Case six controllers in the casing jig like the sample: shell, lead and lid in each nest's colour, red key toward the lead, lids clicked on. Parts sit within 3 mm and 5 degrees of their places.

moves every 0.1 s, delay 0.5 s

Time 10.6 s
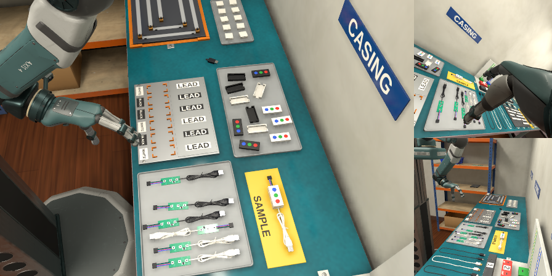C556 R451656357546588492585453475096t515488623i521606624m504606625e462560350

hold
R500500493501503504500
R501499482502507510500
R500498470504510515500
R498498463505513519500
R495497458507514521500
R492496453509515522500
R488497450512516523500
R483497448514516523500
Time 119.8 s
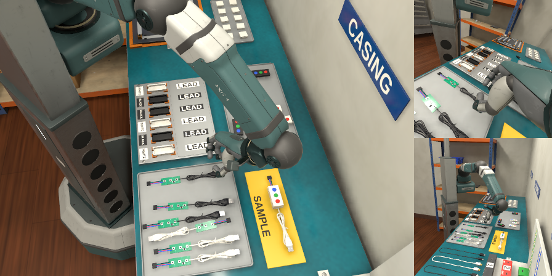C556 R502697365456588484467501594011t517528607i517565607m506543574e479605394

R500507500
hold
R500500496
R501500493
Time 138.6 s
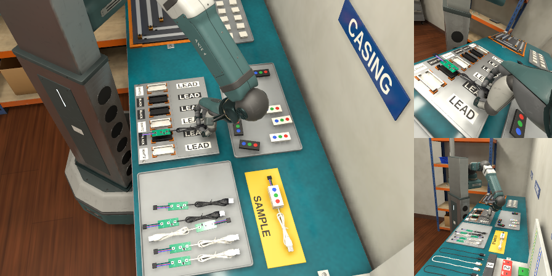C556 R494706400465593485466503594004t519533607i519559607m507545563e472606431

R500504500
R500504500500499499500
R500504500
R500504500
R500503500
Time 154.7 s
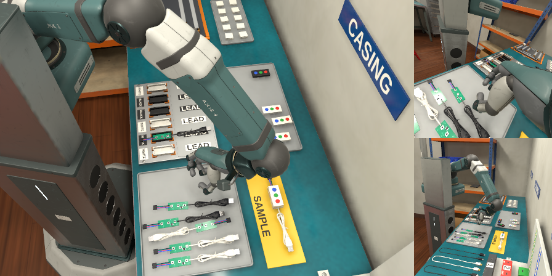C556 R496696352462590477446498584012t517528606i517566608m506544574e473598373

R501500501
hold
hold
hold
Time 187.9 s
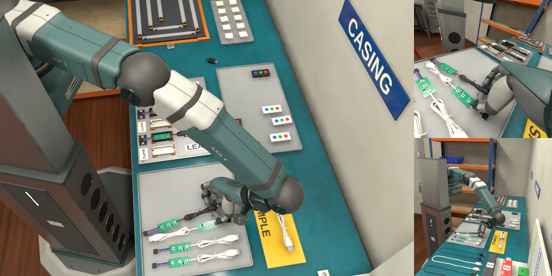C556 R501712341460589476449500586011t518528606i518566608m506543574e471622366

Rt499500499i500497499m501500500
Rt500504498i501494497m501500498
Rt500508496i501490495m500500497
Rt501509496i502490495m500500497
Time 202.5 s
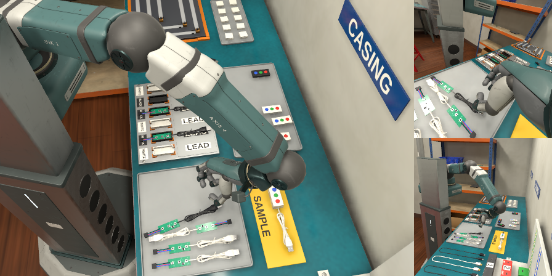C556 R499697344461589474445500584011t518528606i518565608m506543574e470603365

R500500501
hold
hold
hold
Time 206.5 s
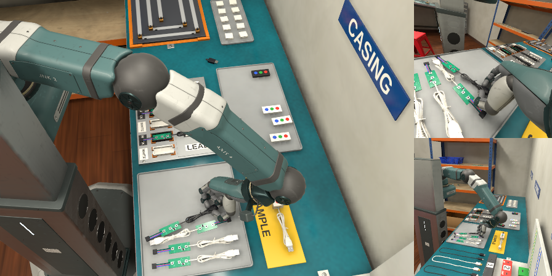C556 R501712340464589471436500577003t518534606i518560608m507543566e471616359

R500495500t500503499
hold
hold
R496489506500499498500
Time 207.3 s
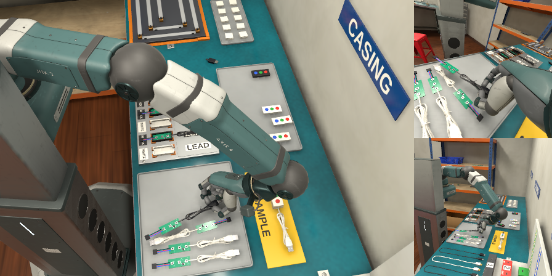C556 R501706340464589471436500577004t518533606i518560608m507545562e471611359

R483495525498496496500t501504498i501495497
R490499513t500505498i501494497
R497500503500499500500t500506497i501493496m500500499
Rt500505498
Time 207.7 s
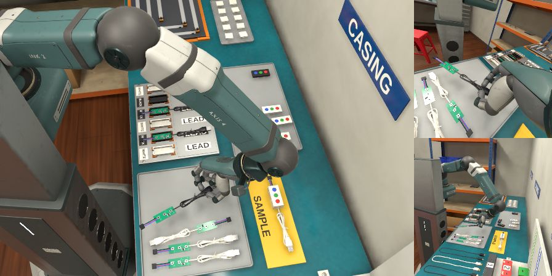C556 R496697350473590466432507573005t518533606i518560608m507545563e468591366

R500500498t500502499i500496498
Ri501496498
Rm500500501
B504500504
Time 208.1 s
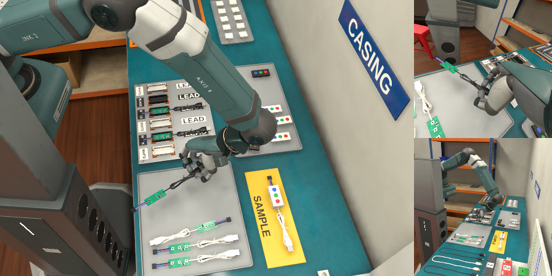C556 R491696357478590463429511570004t518533606i518560608m507545563e466583371

B515500513
B531501527
R500500504 B544502539
B552502545
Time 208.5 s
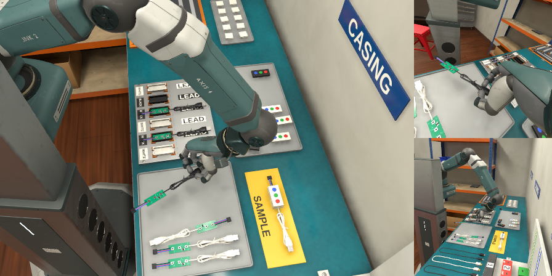C556 R491696357477590463429511570004t518533606i518560608m507545563e466583371

B555502545
B551502543
B542502536
B529501525
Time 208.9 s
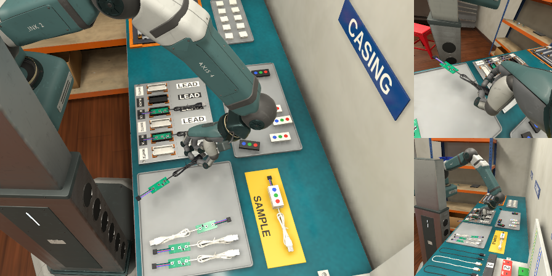C556 R492696376480590462424510565005t518533606i518560608m507545563e466583388

B514500509
B507500495
B513500482
B525500470
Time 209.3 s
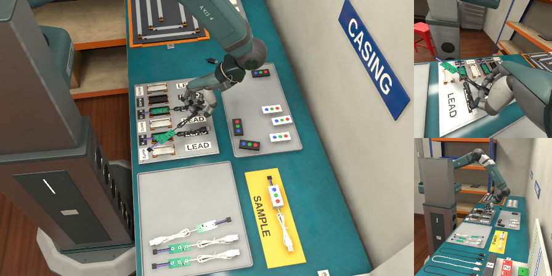C556 R491696412485590459417511554005t518533606i518560608m507545563e463583420

R500499502 B537499457
R500500500 B546498446
B553497437
R500500500 B559496432
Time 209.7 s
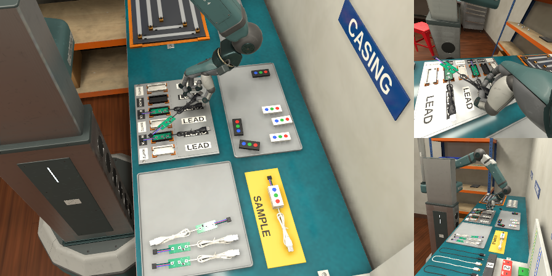C556 R490696416485590460417510555005t518533606i518560608m507545563e463583425

B564496428
B566496426
B565496425
B563496427
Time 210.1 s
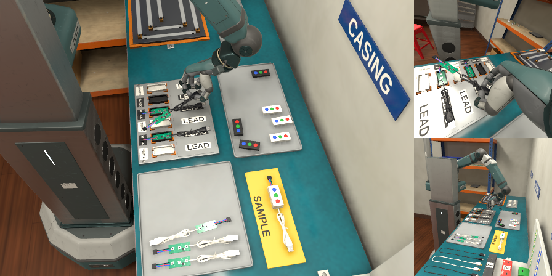C556 R489696419479590463426510567005t518533606i518560608m507545563e463583432

R500500499500500500500 B560496432
B553497439
B545497448
B536498459
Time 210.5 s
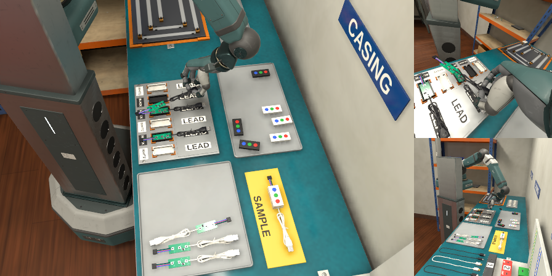C556 R488696425471590468443511582005t518533606i518560608m507545563e465583443

B527499471
R500500501 B515499485
hold
R500500499
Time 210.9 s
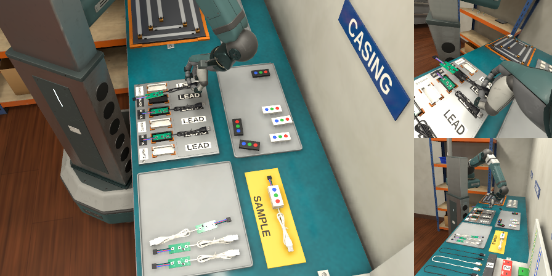C556 R488696429466590474460511591005t518533606i518560608m507545563e469583451

hold
hold
R501508502498501500500
R502515503497501499500
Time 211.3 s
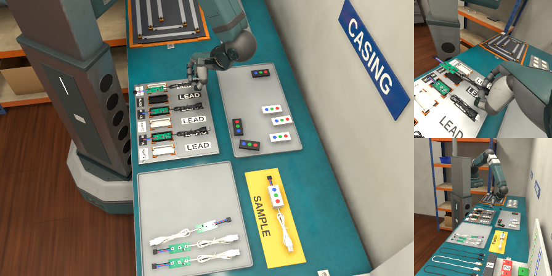C556 R488696431464590476465511593005t518533606i518560608m507545563e471583455

R503518503497501499500
R503516503497501499500
R502509502
R500503501499500499500
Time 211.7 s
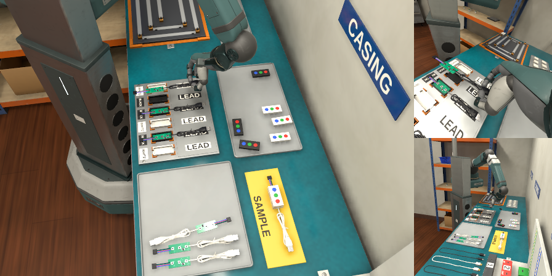C556 R488698431464590475465512593005t518533606i518560608m507545563e471584454

hold
hold
hold
hold
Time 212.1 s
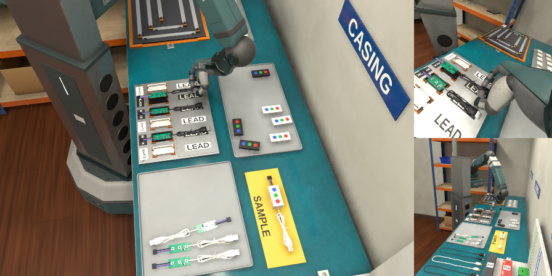C556 R489704432465590473467516593005t518533606i518560608m507545563e473587455

hold
R499503501
R499507502
R499507502
R500505501
R500504500
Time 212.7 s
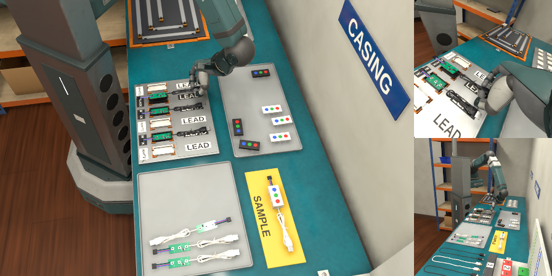C556 R489704432466590472467516593005t518533606i518560608m507545563e473587455

R500504500
R500504500
R500504500
hold
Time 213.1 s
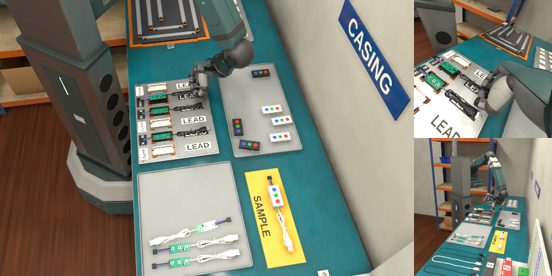C556 R489707433466590472467516593005t518533606i518560608m507545563e473588454

R500501500
hold
hold
hold
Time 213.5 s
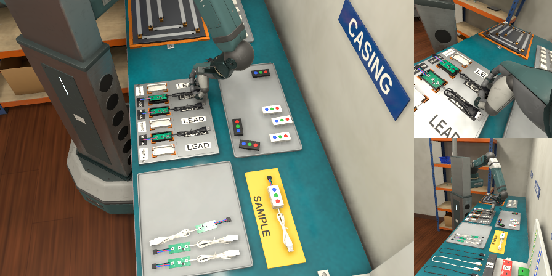C556 R489708433466590472467516593004t518533606i518560608m507545563e474590454

Rt500501500i500498499
Rt499500500i500499500
Rt500498500i500502500
Rt500495501i500505500
Rt500495500
Rt500497500i499504500m500499503
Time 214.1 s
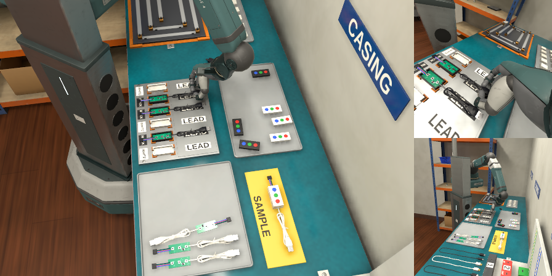C556 R489709433466590472467516593005t518533606i518560608m507545563e474590454

Rm500498506
Rm500498507
Rm500499507
hold
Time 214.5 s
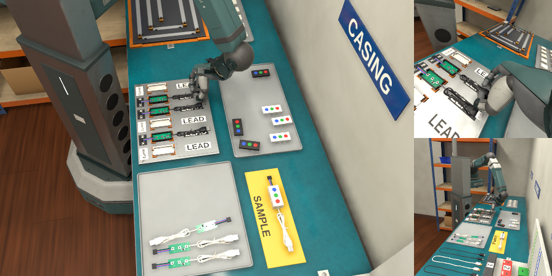C556 R489709433466590472467516593011t518529607i518564608m507545563e474590454

R500499500m500500503
R500496500
R500492500
R500489500
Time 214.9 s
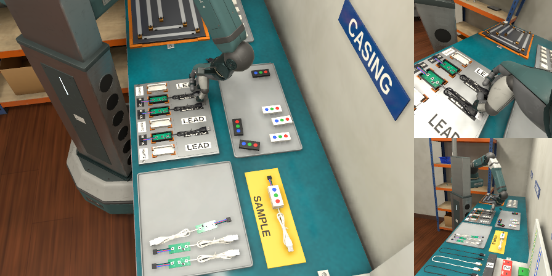C556 R489709433466590472467516593011t518528606i517566608m507543571e474590454

R500486500
R500484500
R504484504494506500500
R511484512482517499500
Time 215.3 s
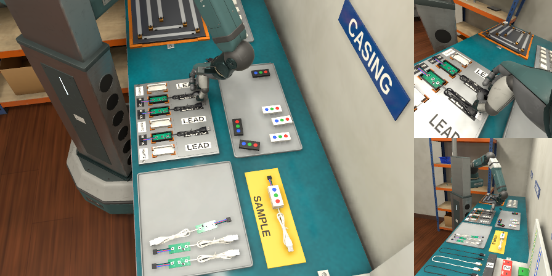C556 R489707433466590472467516593011t518528606i517566608m507543574e474589454

R516486518475527497500
R516488521475531495500
R516490520477532492500
R516492520479533490500
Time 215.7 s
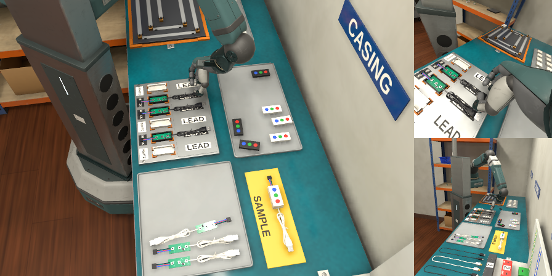C556 R490701433465589470470520593011t518528606i517566608m507543574e472583456

R515495521482534488500
R515497521485535487500
R515498521488535485500
R515499522491535484500
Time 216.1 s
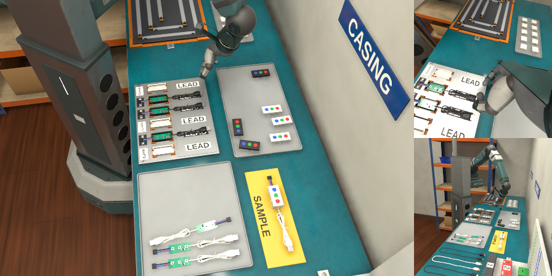C556 R497695442455578457512554584011t518528606i517566608m507543574e470572466

R515499523494536482500
R515500524497535481500
R515501525500534480500
R516502526503534479500
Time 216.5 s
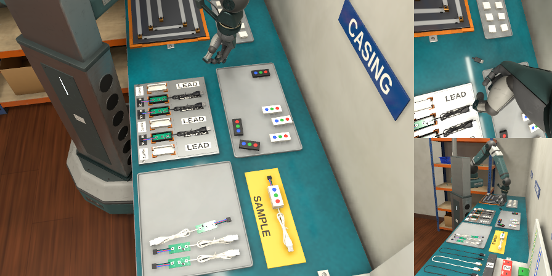C556 R503693452449578465560562550011t518528606i517566608m507543574e467563474

R517503527506534478500
R517503527509532477500
R517503527512531477500
R517504527515530476500
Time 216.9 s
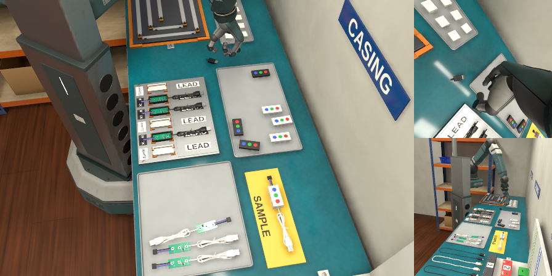C556 R510694463459590485590542506011t518528606i517566608m507543574e463558480

R518504527518528476500
R519504526520525477500
R514503519516518482500
R507502510508508491500
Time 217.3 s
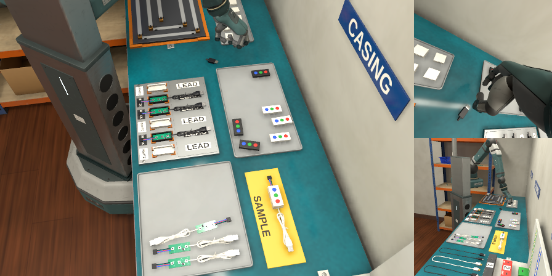C556 R518695475490599511592513464011t518528606i517566608m507543574e464558485

hold
hold
hold
hold
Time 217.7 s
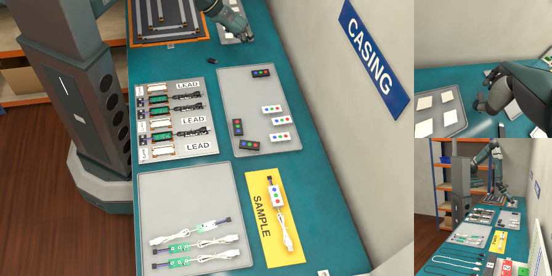C556 R527697486529590533575500434011t518528606i517566608m507543574e472564488

B500500500
B496500498
B488500494
B478500485
B470501475
R499499498501501500500 B462502467
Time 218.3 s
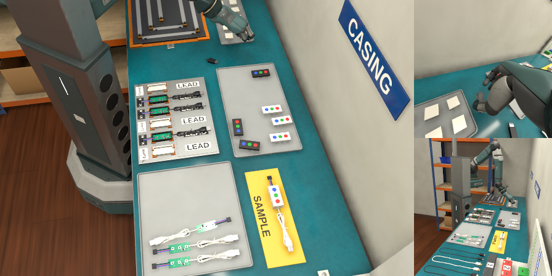C556 R527697487531589534575500433011t518528606i517566608m507543574e472565488

B455503463
B448503461
B442504461
R500500500 B437504460
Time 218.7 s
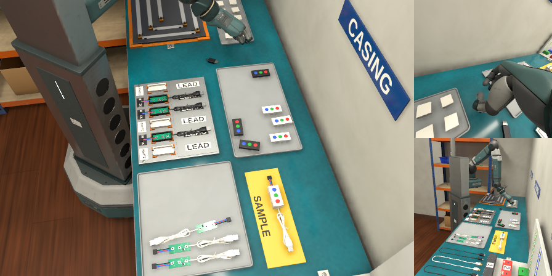C556 R523697478531589534574500433011t518528606i517566608m507543574e468565480

B434505459
B432505459
B430505461
B430505464
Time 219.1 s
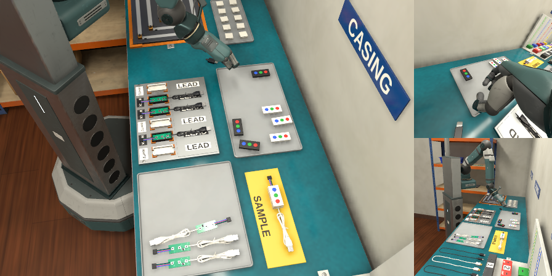C556 R511697447534589531566500425011t518528606i517566608m507543574e456565455

B431505465
B432504467
B436504471
B441503472
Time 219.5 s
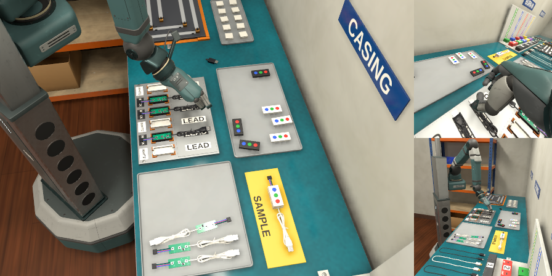C556 R487697404538589526556500417011t518528606i517566608m507543574e437565423

B446503475
B453503478
R500500501 B460502482
B468502487
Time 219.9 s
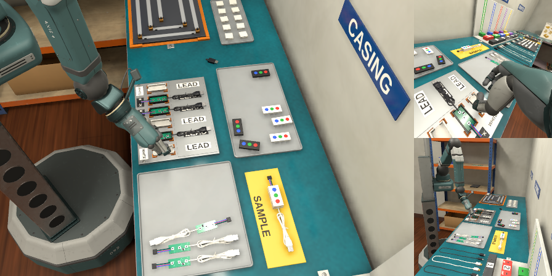C556 R462697370541589522546500411011t518528606i517566608m507543574e414565394

R501500501 B477502492
B485502497
B493501501
hold
